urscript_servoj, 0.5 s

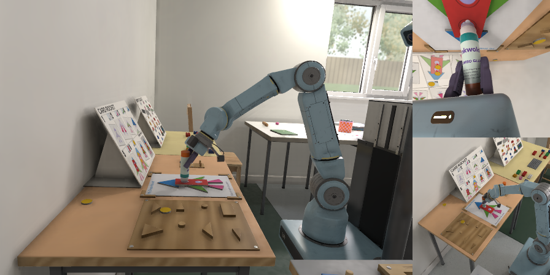R joints 13 13 7 113 23 29 -60, 572 -18 80, 54 17 -82, -36 93 -5, 28. Torso joints 253. Base. Camera 571 870 349, -7 -98 -19, -100 6 6
servoj([0.2231, 0.2236, 0.1146, 1.9798, 0.3941, 0.5010, -1.0528])
rq_move(154)
set_torso([0.253])
set_base([0.000, 0.000, 0.0000])

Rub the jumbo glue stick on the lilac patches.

servoj([0.2326, 0.2095, 0.1141, 2.0015, 0.3955, 0.4957, -1.0652])
rq_move(255)
